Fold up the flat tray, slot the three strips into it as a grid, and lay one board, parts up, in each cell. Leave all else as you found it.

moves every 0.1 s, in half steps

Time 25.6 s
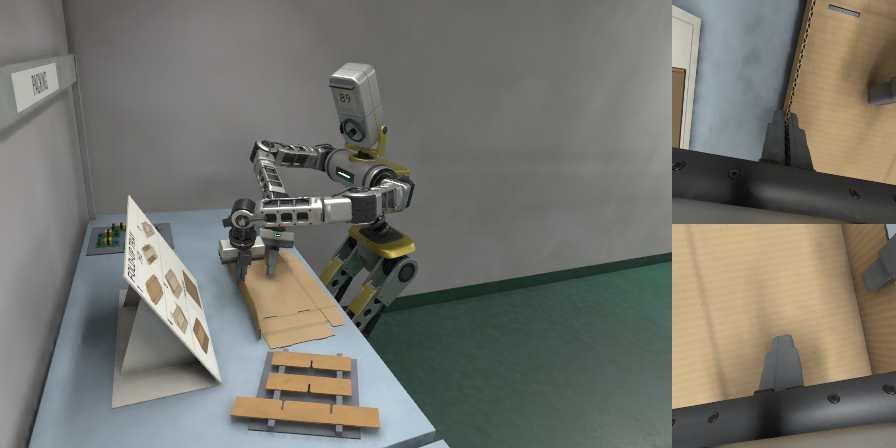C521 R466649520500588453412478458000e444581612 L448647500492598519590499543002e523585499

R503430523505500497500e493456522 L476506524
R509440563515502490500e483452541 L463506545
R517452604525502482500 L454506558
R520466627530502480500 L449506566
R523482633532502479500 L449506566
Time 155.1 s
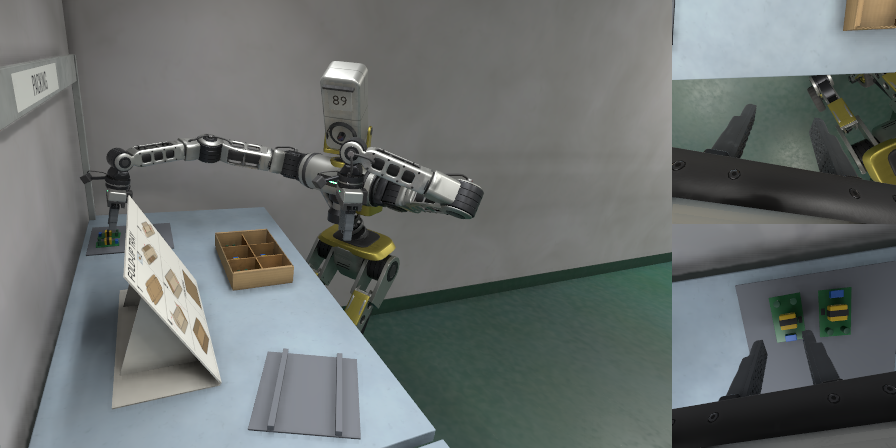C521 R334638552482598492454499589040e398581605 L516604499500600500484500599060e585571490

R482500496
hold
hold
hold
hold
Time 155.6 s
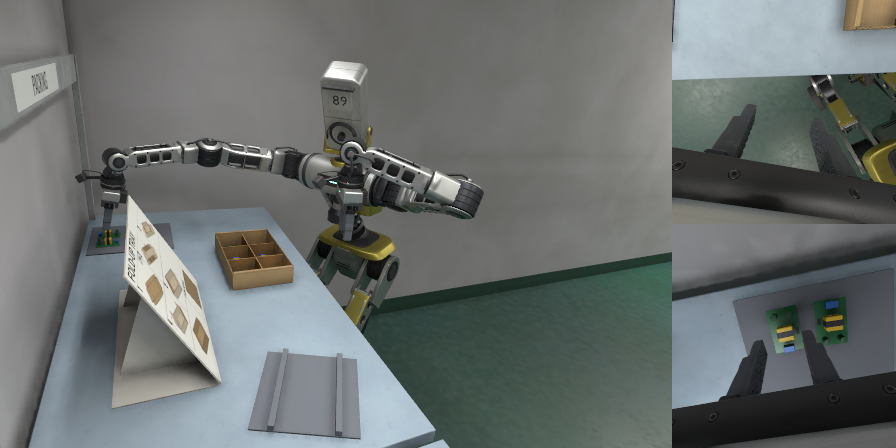C521 R332638552481598492456499590040e398582601 L516604499500600500484500599060e585571490

hold
hold
R502500499
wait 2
R500506500
R501538502
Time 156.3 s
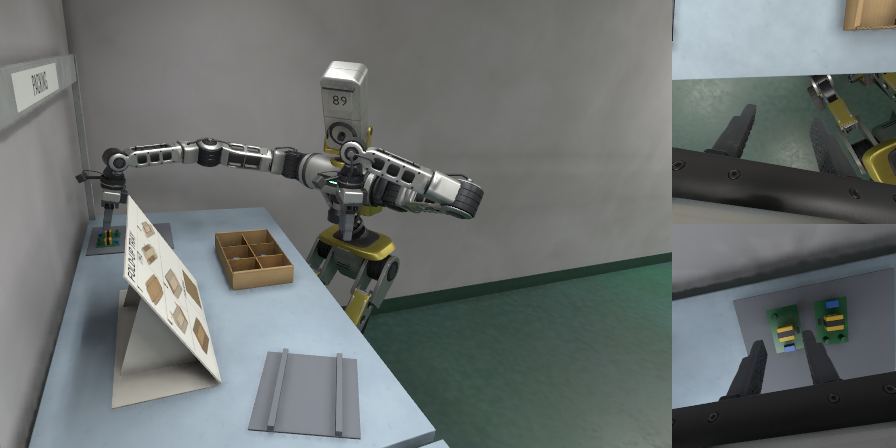C521 R332638552481598492456499590040e398582602 L516604499500600500484500599060e585571490

R501568502
R501564502
R500542500498500501493
R500518500e498502501
hold
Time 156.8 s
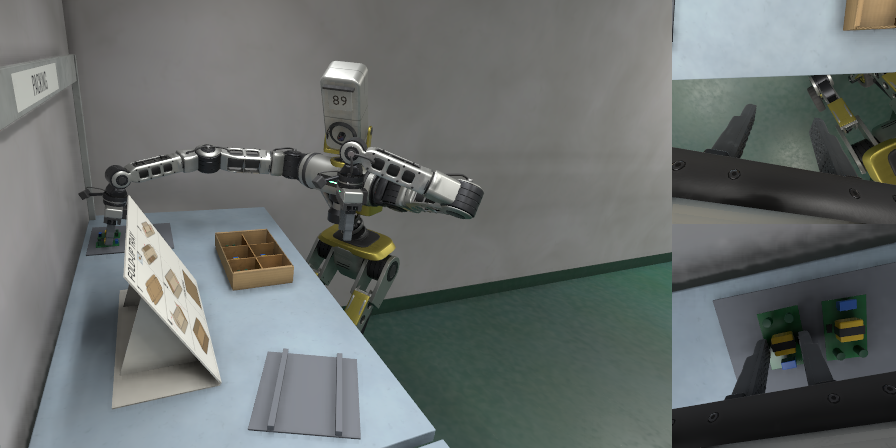C521 R332651552481598491456499590033e397588603 L516604499500600500484500599060e585571490

hold
R500502500500498500467
hold
hold
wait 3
R500498500
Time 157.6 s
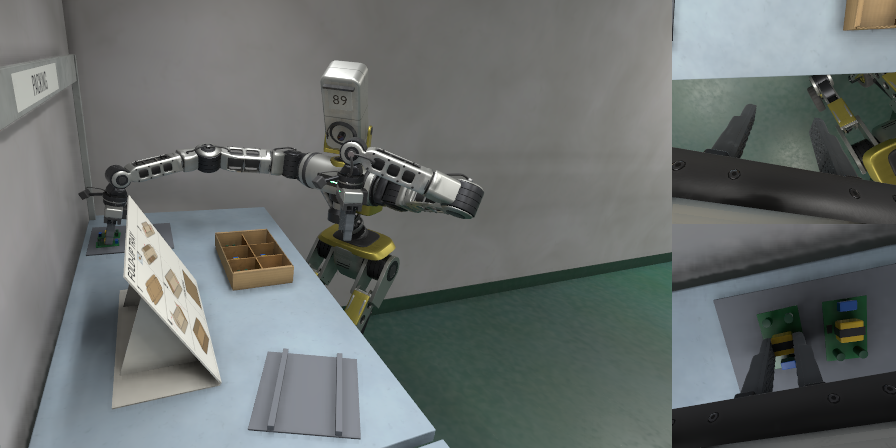C521 R332651552481598491456500590021e397588603 L516604499500600500484500599060e585571490

R500486500
R502466499
R514434497500496500500
R530416493500490500500
R559440487502482499500e500452547
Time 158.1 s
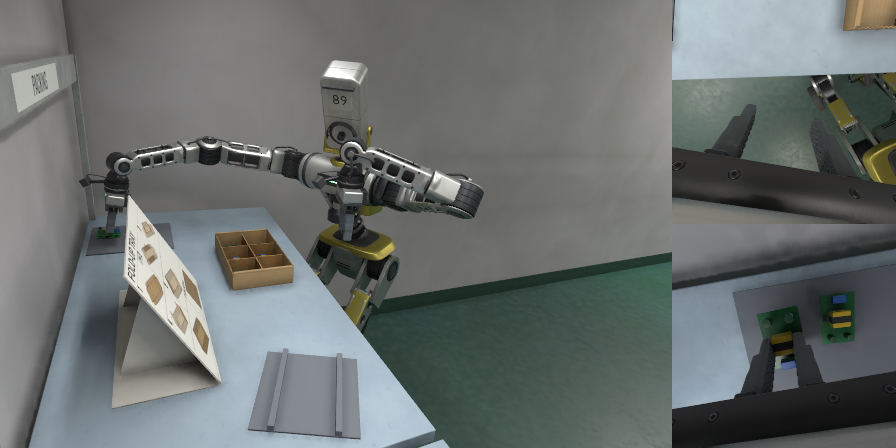C521 R335639551481598490452499588021e397581607 L516604499500600500484500599060e585570490

R584478483502472499500e499464557
R600496479499466498500e499478557
R614498476499464498500e500484547
R624498473501460497500e502490538
R625498472501458497500e502490526
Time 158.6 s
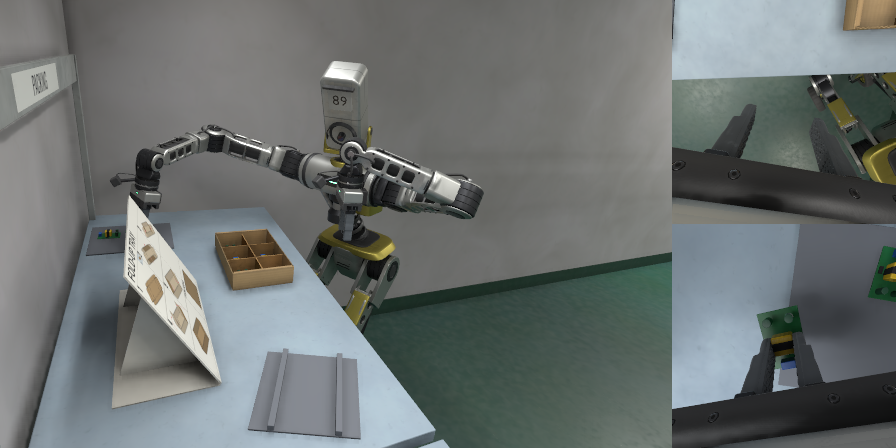C521 R364635546485598485427499568021e397574621 L516604499500600500484500599060e585571490

R625498472499458498500e502490512
R625498472499458498500e503490501
R625498472499458498500e503490489
R625498472501460497500e504488478
R625498472501460497500e504486469
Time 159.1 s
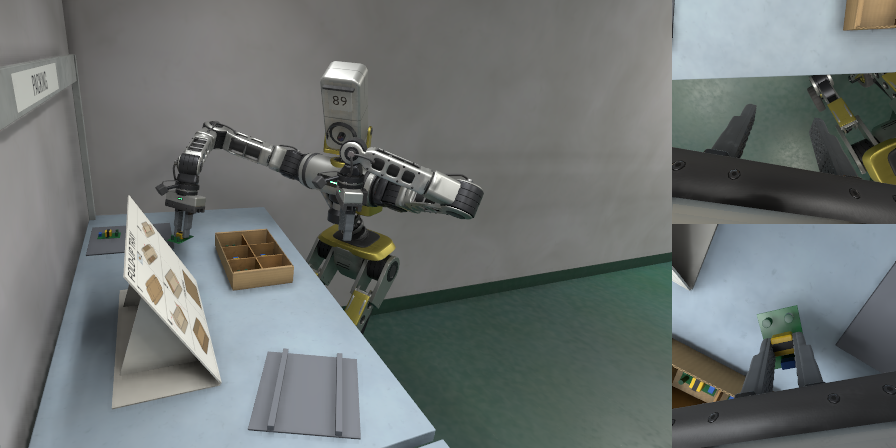C521 R395635540491598481408499539021e398571621 L516605499500600500484500599060e585571490

R625498472500458500500e506484460
R626498474500458500500e509484452
R626498474499458498500e513484443
R625498475499460498500e516484437
R625498475499460498500e522486430
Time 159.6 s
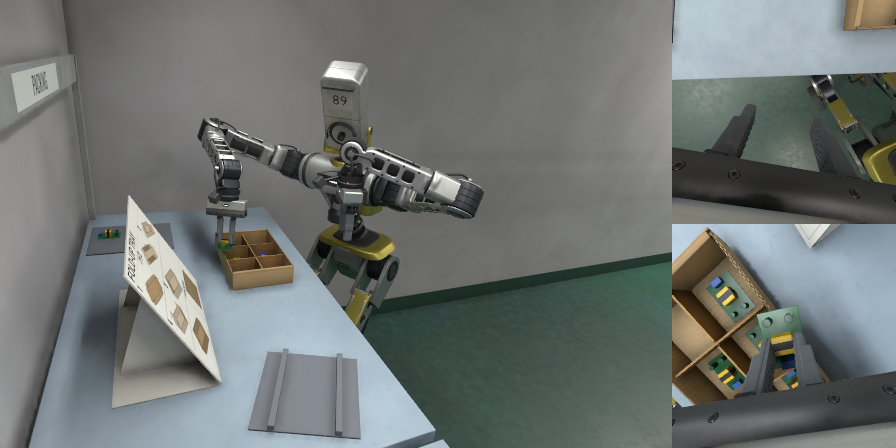C521 R433634532500598479400499496021e401566606 L516604499500600500484500599060e585571490

R624498473501458497500e529486423
R625498475501458497500
R610504478500464500500
R585516485500472500500
R553520490499482498500
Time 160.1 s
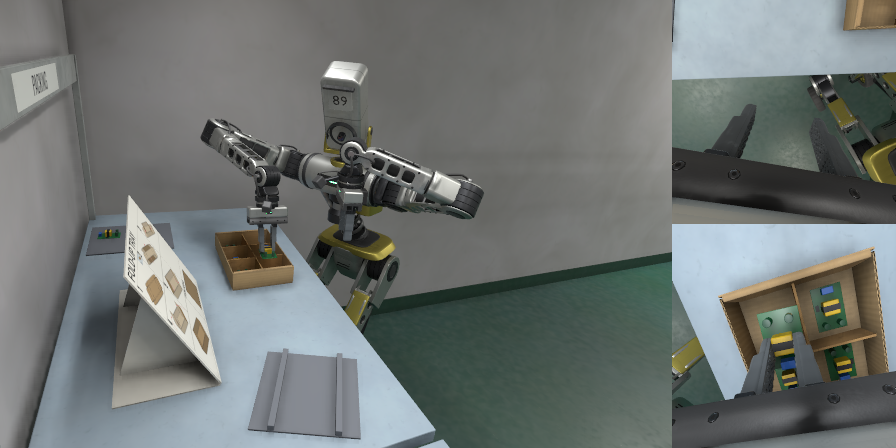C521 R462635527507598481407500464021e410564586 L516604499500600500484500599060e585571490

R522512495
hold
hold
hold
hold
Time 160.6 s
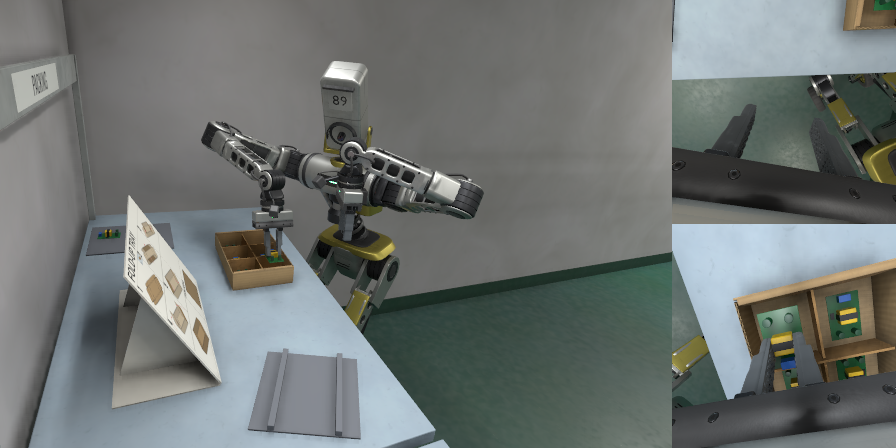C521 R467637526509598481409500459021e411565584 L516604499500600500484500599060e585571490

R499518498
R499538498e502512490
R499552498e503518485
R500554500e501520486
R500546500e501524486
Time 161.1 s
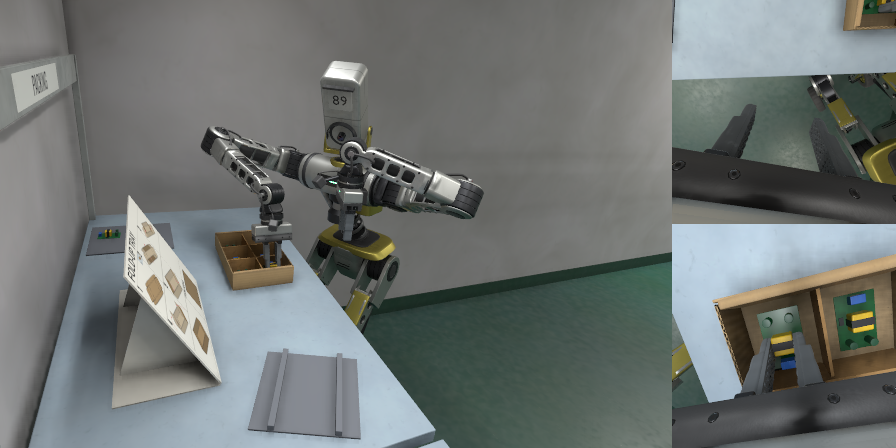C521 R467649525509598481409500459021e412569581 L516604499500600500484500599060e585571490

R500534500e500518491
R500518500
R500506500500500500515
hold
hold
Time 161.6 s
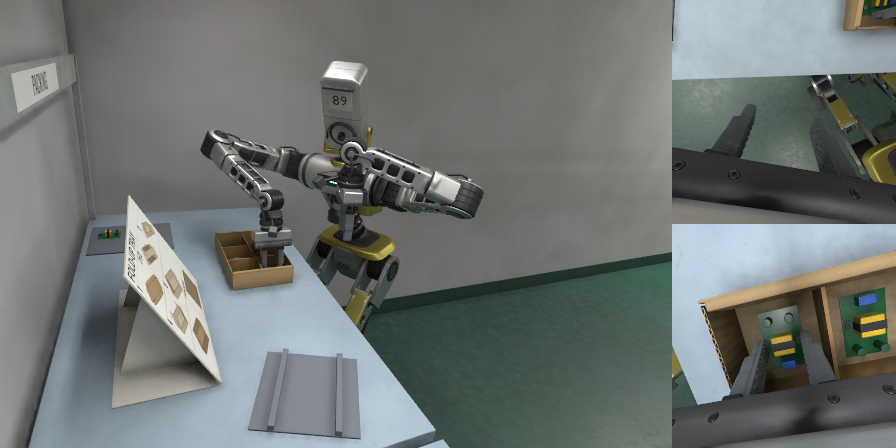C521 R467652525509598481409500459036e412571580 L516604499500600500484500599060e585571490

hold
R500498500
R500486500
R500468500500500500504
R500438500
R494420501500502500500
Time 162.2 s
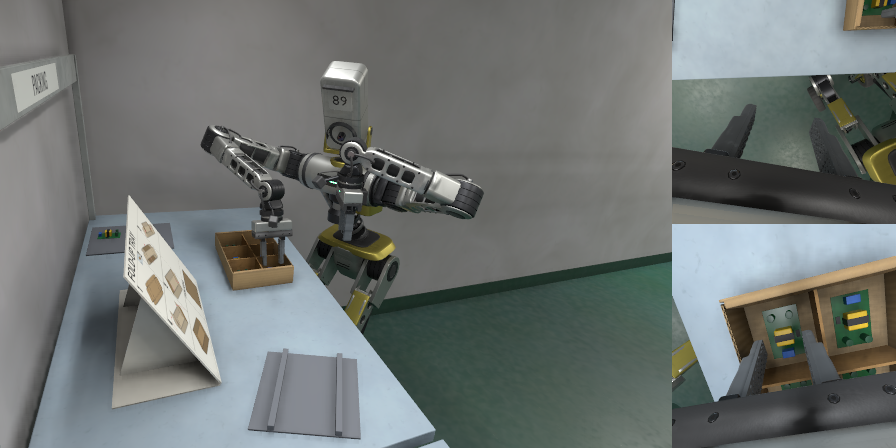C521 R467644525509598481409500459040e411568582 L516604499500600500484500599060e585571490

R459446513500514500500e483472545
R417482523500526500500e466490568
R390500531500534500500e456506584
R380502534500538500500e458512592
R376500536500540500500e468514589
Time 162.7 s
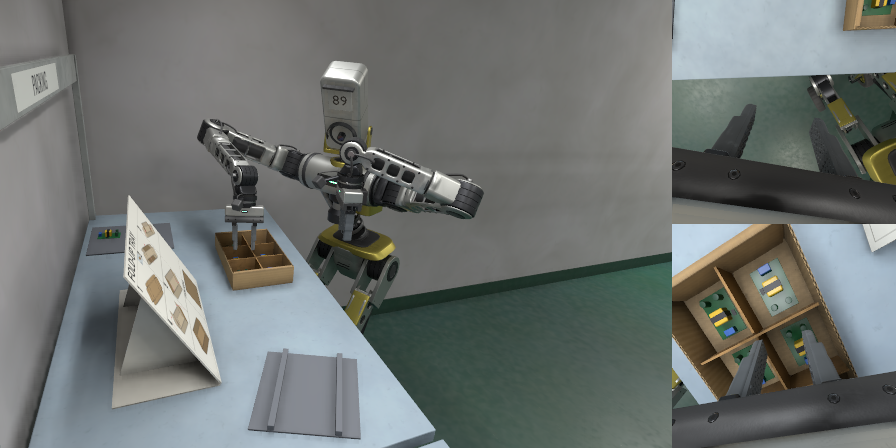C521 R441637533503598479401500486040e403566601 L516604499500600500484500599060e585571490

R376500536500540500500e475516586
R376500536500540500500e481518580
R376502536501540502500e487518570
R376502536501540502500e493518563
R376500536501540502500e496518552
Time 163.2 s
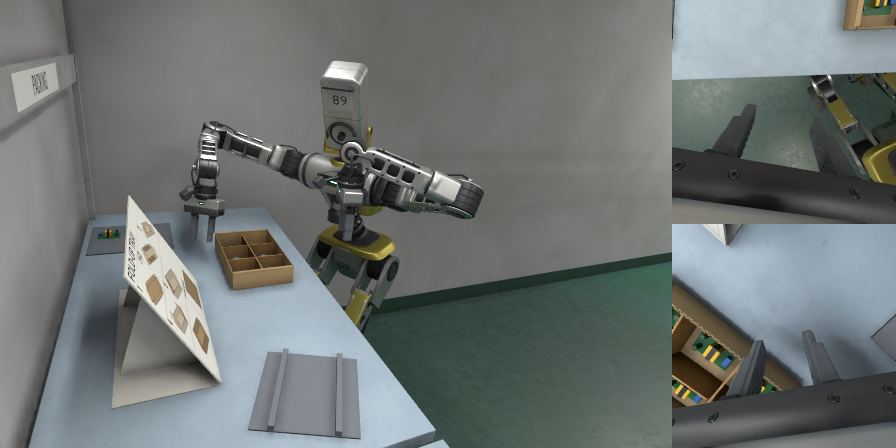C521 R406638542495598479403501525040e397571622 L516605499500600500484500599060e585571490

R376500539500540500500e498518544
R376500536500540500500e499514532
R376502536501540502500e500510521
R376502536501540502500
R377500538500540500500
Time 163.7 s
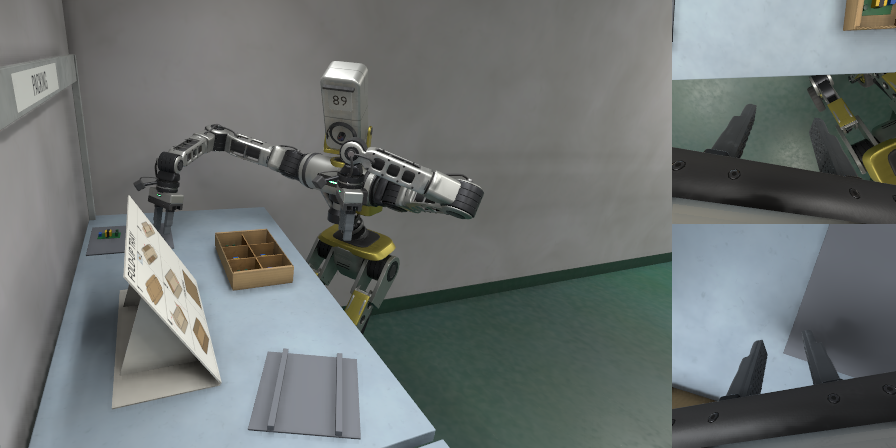C521 R372638552488598483420501560040e397575631 L516604499500600500484500599060e585571490

R377500538500540500500
R376500536501540502500
R377500533501538502500e496504462
R384500532501536502500e498500449
R392500530499536503500
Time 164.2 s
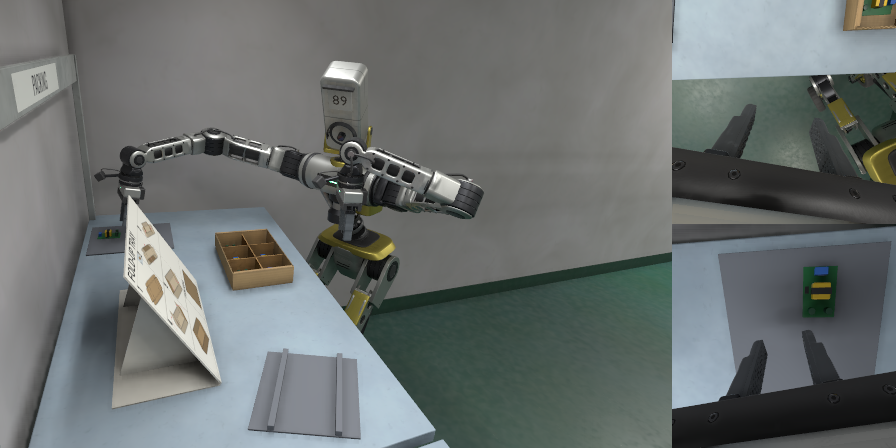C521 R338638563483598489447501585040e396577623 L516605499500600500484500599060e585571490

R408498524499530503500
R431500519501522502500
R447500512501516502500
R471500504500510500500
hold
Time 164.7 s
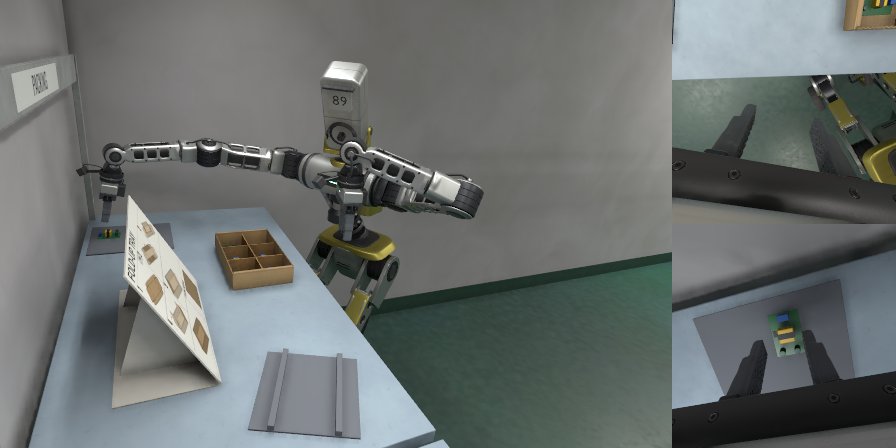C521 R324638567482598491462501592040e397584606 L516604499500600500484500599060e585571490

hold
R499500498
hold
hold
R503538501
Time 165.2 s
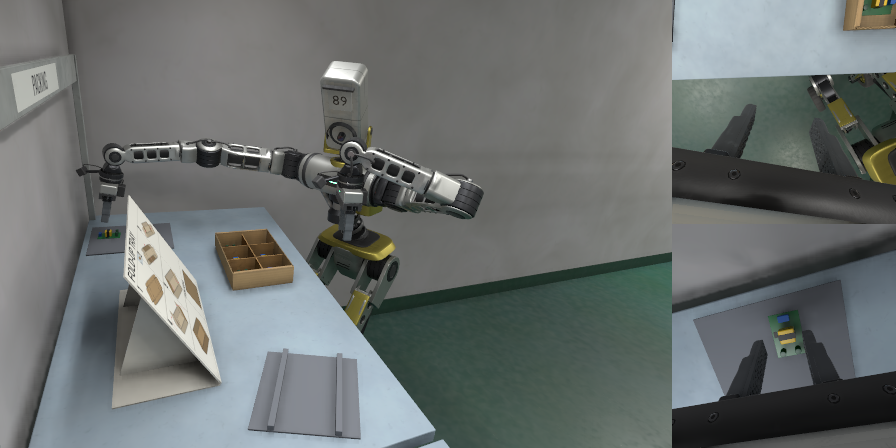C521 R323639566481598491462501593040e397584605 L516604499500600500484500599060e585571490

R504572503
R500566504
R500540500499500503493
R502518499
R500506500500500500467
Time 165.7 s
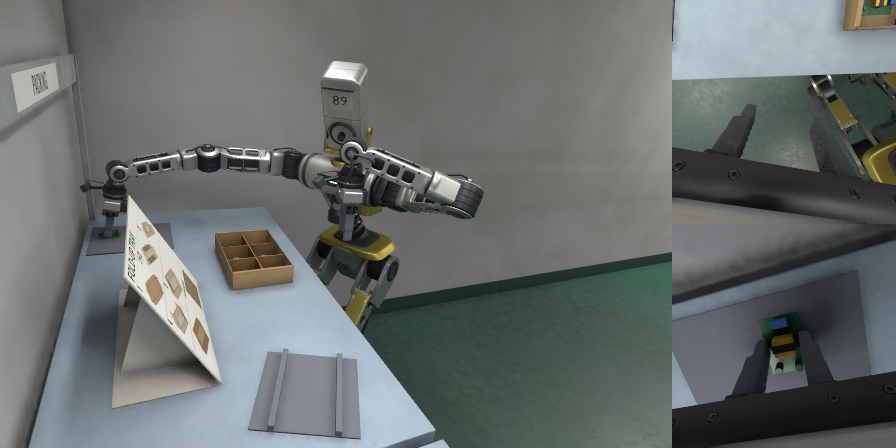C521 R324651567480598491462501593022e396589609 L516604499500600500484500599060e585571490

hold
hold
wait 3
R500498500
R500484500
R502466499500498500500
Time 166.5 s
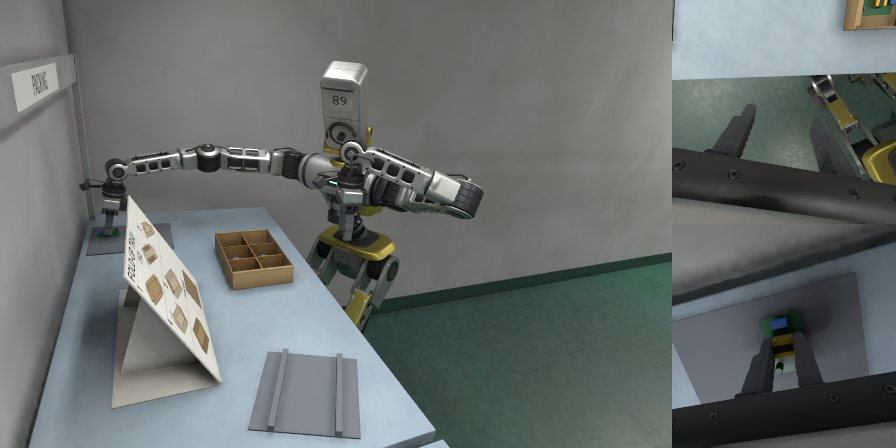C521 R324650567481598492462500593021e396589608 L516604499500600500484500599060e585571490

R512436501506490506500e497450529
R526418502515480510500e500436547
R540438504521468514500e502454560
R548472502525460521500e500474564
R554488499528454523500e501488558
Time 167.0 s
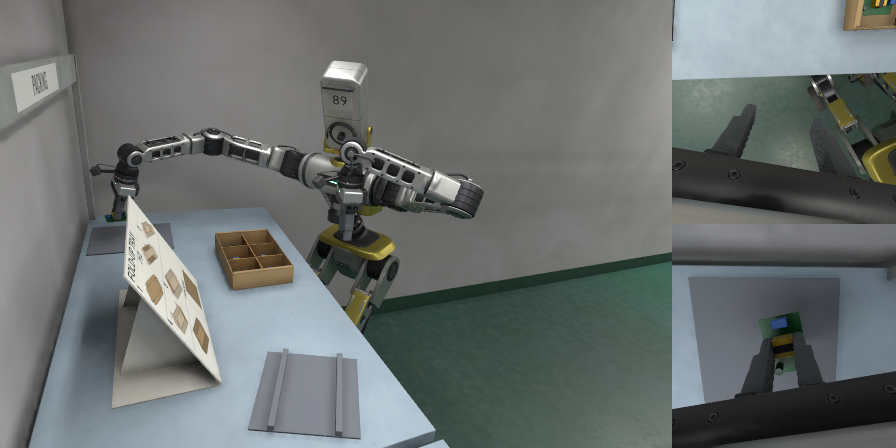C521 R333635567467594501440478577021e396577621 L516604499500600500484500599060e585571490

R566488497535444527500e504496554
R577488495539436531500e504502550
R586488495544430531500e505504543
R594488493544430527500
R610494494540448499500
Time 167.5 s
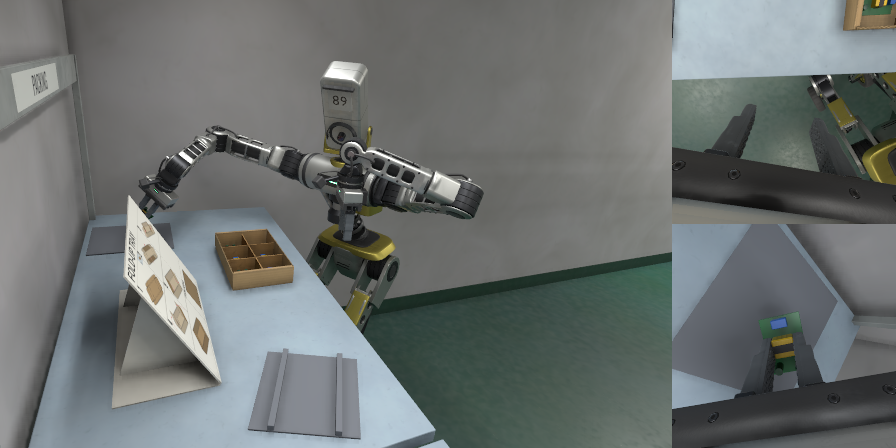C521 R354631566441581505422442522021e397577634 L516604499500600500484500599060e585571490

R628504498537470467500
R638508499535486443500
R642508504535496429500e501474450
R647506504535500425500e502476440
R647504504533502426500e501490438
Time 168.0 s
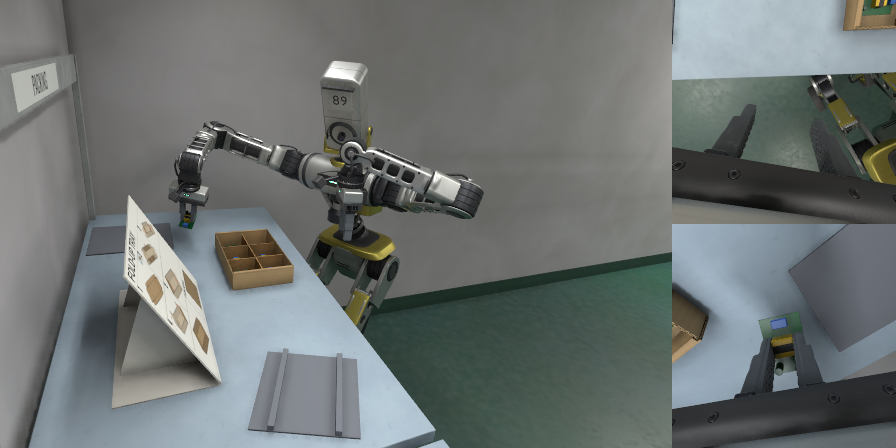C521 R391632567484595527401485495021e397572624 L516604499500600500484500599060e585571490

R646502502531502427500e500504444
R645498500523498433500e499512455
R636500496492488459500e498508496
R627504492457478487500e496508540
R621504488433474506500e496510561
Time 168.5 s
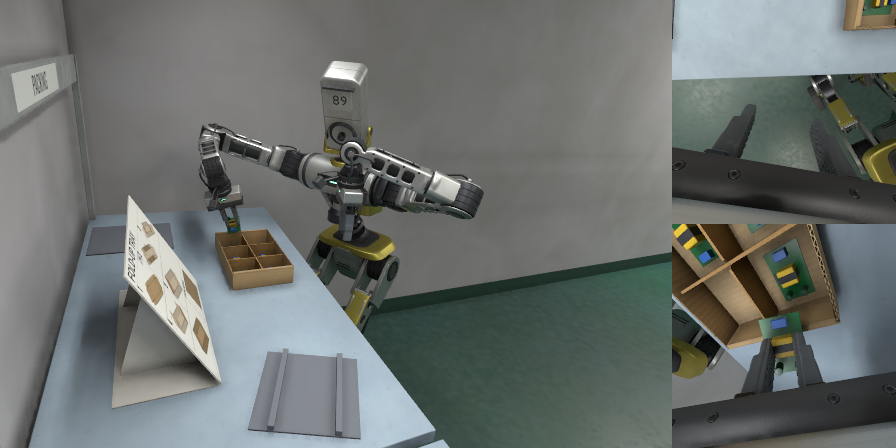C521 R431633567518595524405524479021e397573620 L516605499500600500484500599060e585571490

R612506486424474515500e498510560
R591512488432478513500e503506544
R564520489454484506500
R534514491476492501500
hold
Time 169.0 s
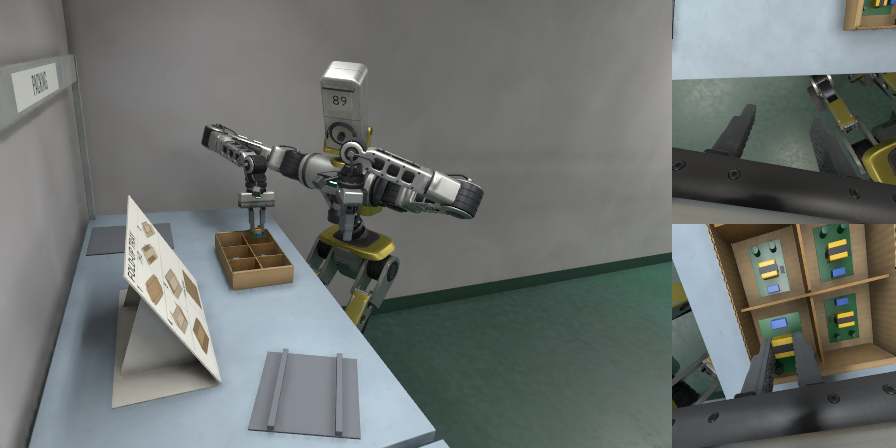C521 R448637565509598482409501459021e397575629 L516604499500600500484500599060e585571490

R502500499
hold
R502502499
R502518499503500501500
R500538500
R499552498504500503500
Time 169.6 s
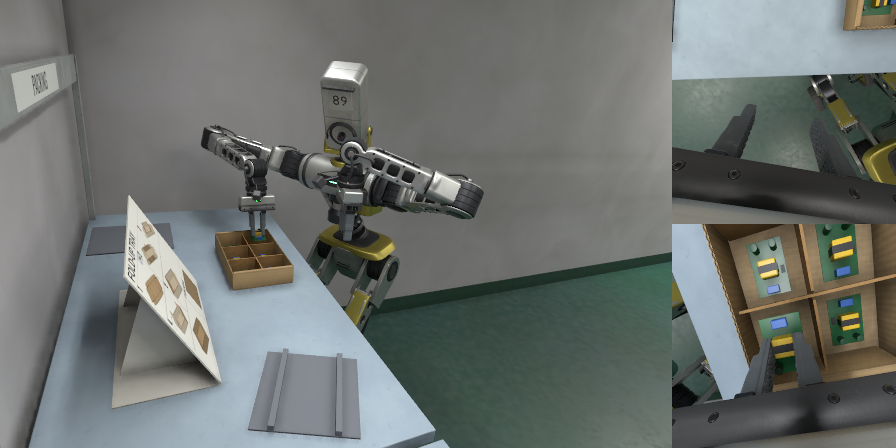C521 R449641565509598483409501459021e396576627 L516604499500600500484500599060e585571490

R500556500504498503500
R502548499
R500536500501500502500
R500520500
R500506500500500500515
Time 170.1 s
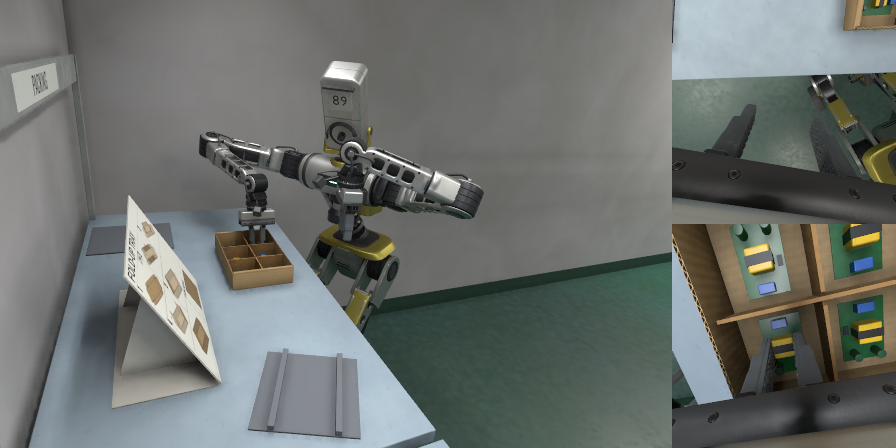C521 R449652564507599485409500458021e395581622 L516604499500600500484500599060e585571490

hold
hold
hold
R500498500
R500486500
